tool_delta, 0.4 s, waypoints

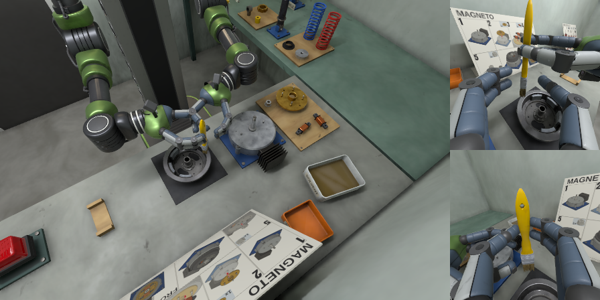R -51 459 306, 96 4 -28, -28 7 -96, 13, tips 0 -16 145, 12 14 146, -12 14 146. L -41 498 343, -19 14 -97, -98 0 19, 42, tips 0 30 146, 12 -29 147, -12 -29 146. Base. Camera 665, 1 87 49, 100 -1 0

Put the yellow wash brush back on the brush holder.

R500500500500500500487t500508497i500493498m500493497 L500500492500500500502t500500500i500499501m500499500 B500500500
